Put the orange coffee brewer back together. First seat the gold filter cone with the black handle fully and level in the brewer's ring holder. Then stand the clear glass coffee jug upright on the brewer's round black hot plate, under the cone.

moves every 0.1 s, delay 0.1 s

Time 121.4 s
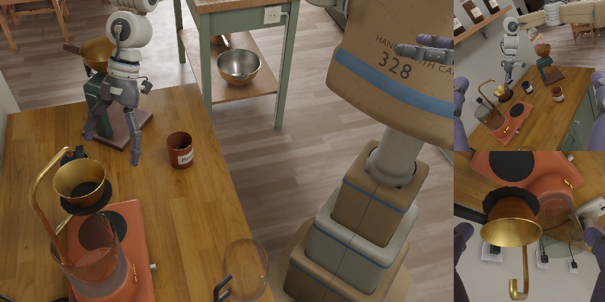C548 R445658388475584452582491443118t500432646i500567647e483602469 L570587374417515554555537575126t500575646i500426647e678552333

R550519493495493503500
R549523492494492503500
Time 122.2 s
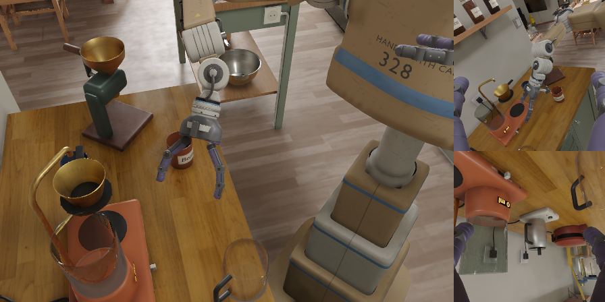C548 R484680380478569431593493463118t500432646i500567647e485617481 L570587374417515554555537575126t500575646i500426647e678552333

R543529489490494505500
R543529489491495505500
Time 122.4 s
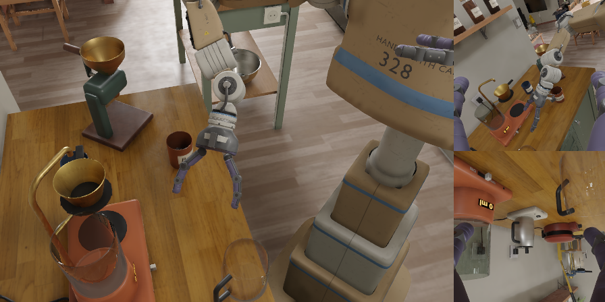C548 R493686377478563426594494468118t500432646i500567647e486622481 L570588374417515554555537575126t500575646i500426647e678552333

R543528489491496505500
R543528490491497505500
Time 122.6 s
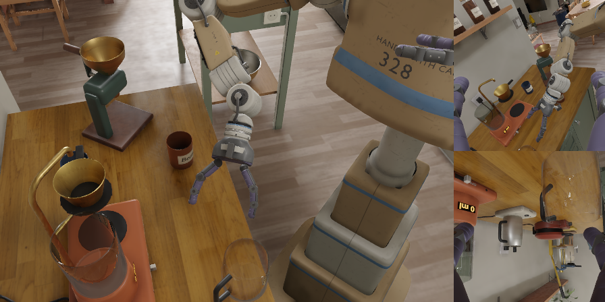C548 R502692374479558421596495471118t500432646i500567647e488629479 L570587374417515554555537575126t500575646i500426647e678552333

R537525491492499506500
R531521492493500506500
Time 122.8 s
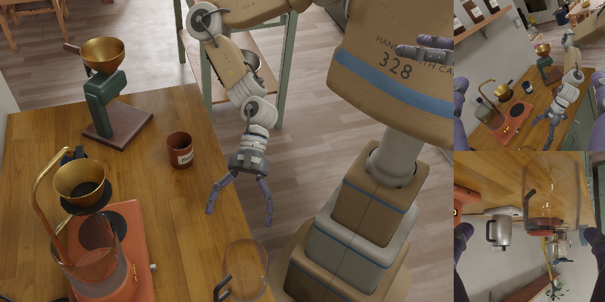C548 R510698372479553418596497473118t500432646i500567647e492640475 L570587374417515554555537575126t500575646i500426647e678552333

R522515495494500504500
R514508497496500502500
